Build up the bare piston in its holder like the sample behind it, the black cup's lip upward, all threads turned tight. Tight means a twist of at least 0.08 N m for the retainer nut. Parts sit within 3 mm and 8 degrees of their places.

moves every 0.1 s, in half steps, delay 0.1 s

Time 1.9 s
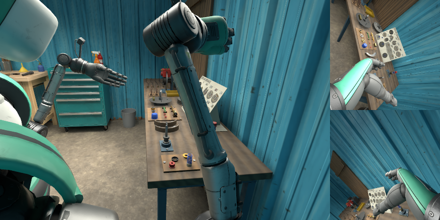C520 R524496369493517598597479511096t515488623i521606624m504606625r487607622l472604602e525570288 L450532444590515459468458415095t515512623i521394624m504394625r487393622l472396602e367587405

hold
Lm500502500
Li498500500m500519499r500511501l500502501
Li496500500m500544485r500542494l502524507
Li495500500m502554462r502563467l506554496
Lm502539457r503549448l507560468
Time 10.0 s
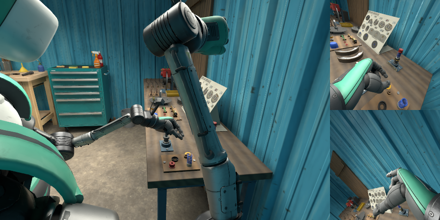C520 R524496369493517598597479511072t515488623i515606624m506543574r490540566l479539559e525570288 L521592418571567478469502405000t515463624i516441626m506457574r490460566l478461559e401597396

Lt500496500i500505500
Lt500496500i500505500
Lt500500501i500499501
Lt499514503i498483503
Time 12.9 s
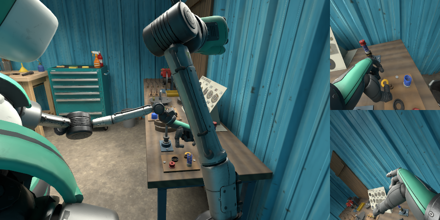C520 R524496369493517598597479511072t515488623i515606624m506543574r490540566l479539559e525570288 L530606416516592465406504467024t516480606i516424610m506456570r490460562l479461556e418578407

L505512510507522507500m500500497r500499498l500499498
L502506507504514504500i500500499
Lt500503501i500500499m500500506r500500504l500501503
hold
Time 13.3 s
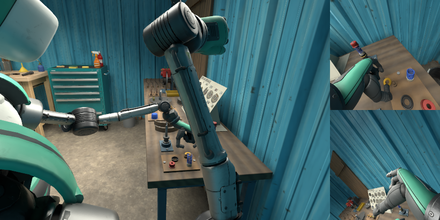C520 R524496369493517598597479511072t515488623i515606624m506543574r490540566l479539559e525570288 L531609418505595469401500483024t516479606i516424609m506456566r490459559l478459554e424573406

Lt500503500m500500506l500500503
L500500500r500500502l500500502
Lr500500502
Ll501500501
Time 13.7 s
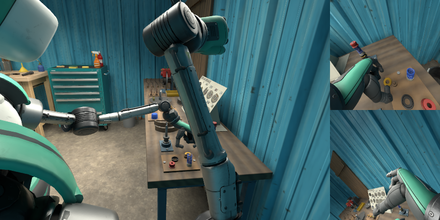C520 R524496369493517598597479511072t515488623i515606624m506543574r490540566l479539559e525570288 L531609418505595469401500483027t516482606i516424608m506457574r490459564l478460558e424573406

Lr500501501l501500501
L499500499t500498500i500502499r500501501l501501501
L499512499504498501500i500503499l500501500
L499522501510496501500i500501500
L499526501510498501500
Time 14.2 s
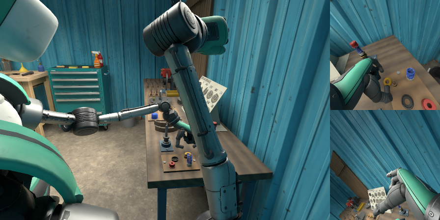C520 R524496369493517598597479511072t515488623i515606624m506543574r490540566l479539559e525570288 L531610418505595470401500483025t516481606i516426607m506457574r490460566l479461559e424573406

L499522499507498501500
L499520499
L500518500503500500500
L500516500
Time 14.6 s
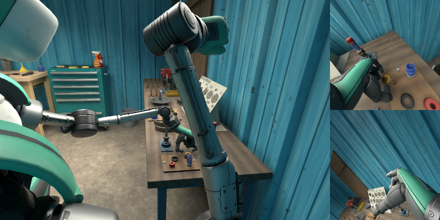C520 R524496369493517598597479511072t515488623i515606624m506543574r490540566l479539559e525570288 L530616419505597476402500481024t516481606i516426608m506457574r490460566l478461559e423576405

L499512499
hold
hold
L500502500t500499500i500502500
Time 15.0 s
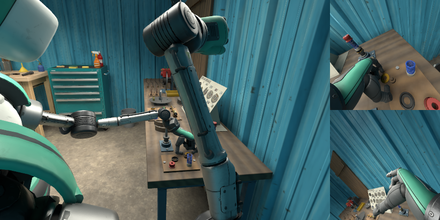C520 R524496369493517598597479511072t515488623i515606624m506543574r490540566l479539559e525570288 L530618419505597476402500481024t516481606i516425608m506457574r490460566l478461559e423576405

L500504500r500500499
Lt500498499i500503499m500500497r500500497l501499498
Lt500497499i500503499
Lm500500497r500500497l501500497
Lm500500497r500500497l500500498
Lt500498500i500502500m500500497l500500498
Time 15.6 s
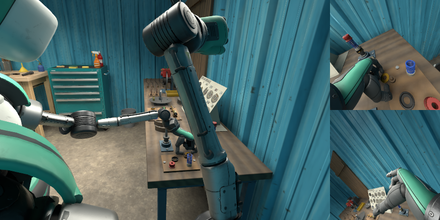C520 R524496369493517598597479511072t515488623i515606624m506543574r490540566l479539559e525570288 L530618419505597476402500481020t516478605i517429607m506456571r490460563l479460557e423576405

Lt500497501i500503500m500500497r500499498l500499498
Lm500500497r500499498l500499498
Lt500497500i500503500r500499498l500499498
Lt500496500m500499498r500499498
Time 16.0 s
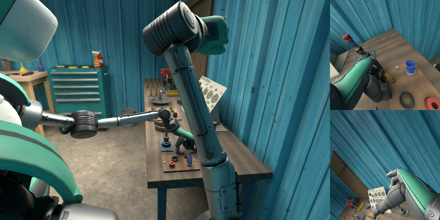C520 R524496369493517598597479511072t515488623i515606624m506543574r490540566l479539559e525570288 L530618419505597476402500481017t517476606i517432607m506456567r490459560l479460554e423576405

L500500500i500502500
Lt500497500i500502500r499499499
Lt501497500i501503500m500500499r499499499l500500499
hold
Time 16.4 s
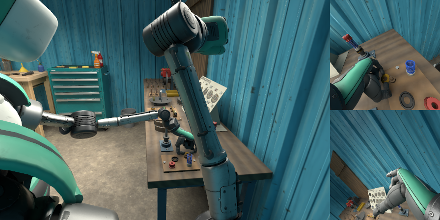C520 R524496369493517598597479511072t515488623i515606624m506543574r490540566l479539559e525570288 L530618419505597476402500481013t517473606i517434607m506455565r490458558l478459553e423576405

Lt501496499i501504499
hold
L500498500t500496499
L501492501
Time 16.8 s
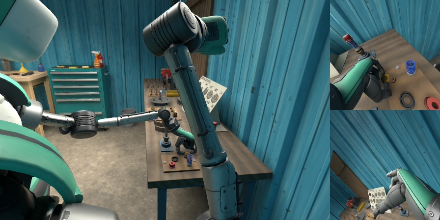C520 R524496369493517598597479511072t515488623i515606624m506543574r490540566l479539559e525570288 L530618419505597476402500481013t517473606i518434608m506456564r490458557l478459552e423576405

L501480501t500497499
L501464501t500498499i500503499m500500502r500500501l501500501
L496454504500498500500r500501502l501500502
L492450506499496499500m500500503
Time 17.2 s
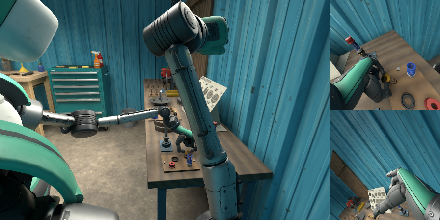C520 R524496369493517598597479511072t515488623i515606624m506543574r490540566l479539559e525570288 L530614419505597476402500481012t517473606i518434608m506456565r490458558l478459552e423575405

L482442513497490500500
L470432521496484499500
L459424527494478497500
L452424529493474499500
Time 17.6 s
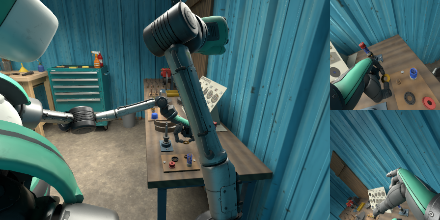C520 R524496369493517598597479511072t515488623i515606624m506543574r490540566l479539559e525570288 L527602422507597475403501474012t517473606i518434608m506456568r490459560l479459554e419573409

L446428535493474499500
L441438541493476499500
L437456542493480499500t500497499i501504499m500500499
L437472542494484497500t500496498i501505498r500499499e443494521
